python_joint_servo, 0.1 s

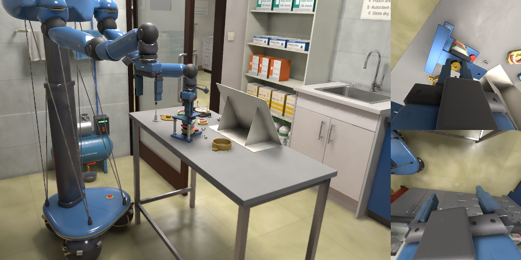R joints 20 75 37 0 -112 -90, 707 -448 343, 0 0 -100, 94 -35 0, 94. L joints -17 55 41 0 -96 -165, 690 30 136, 0 0 -100, 3 100 0, 25. Torso joints 736. Base. Camera 1282 -1527 648, -31 89 -34, 94 35 4
right.servo_j([0.354, 1.307, 0.648, 0.001, -1.953, -1.568])
right.gripper.move(0.094)
left.servo_j([-0.294, 0.960, 0.718, 0.003, -1.679, -2.879])
left.gripper.move(0.025)
torso.move(0.736)
base.move(0.000, 0.000, 0.000)

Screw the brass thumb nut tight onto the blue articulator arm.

right.servo_j([0.355, 1.305, 0.655, 0.001, -1.957, -1.568])
left.servo_j([-0.294, 0.955, 0.727, 0.002, -1.682, -2.947])
left.gripper.move(0.040)
